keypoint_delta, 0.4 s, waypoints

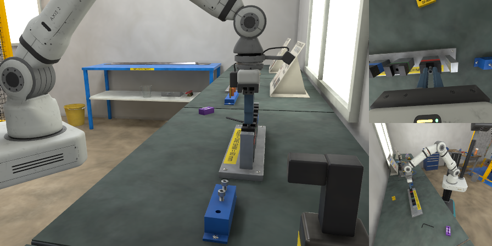R 153 202 756, 2 100 2, -25 2 -97, 12. Base. Camera 323, -1 27 96, 100 2 0

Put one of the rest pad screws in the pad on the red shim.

R500506500504500515496501486 B500500500
